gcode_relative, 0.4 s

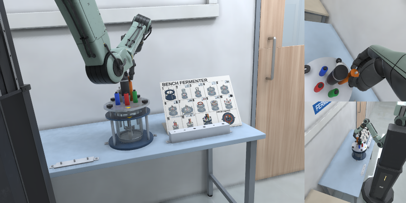R 260 474 328, 1 0 -100, -50 86 -1, 22, tips 21 36 148, 30 77 149, 8 77 149, -13 51 68. Base. Camera 195 -532 439, 17 96 -24, 98 -19 -8

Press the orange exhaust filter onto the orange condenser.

G91 G1 X0.2 Y-0.4 Z-3.8 A0.0 B0.0 C0.0 S6.7
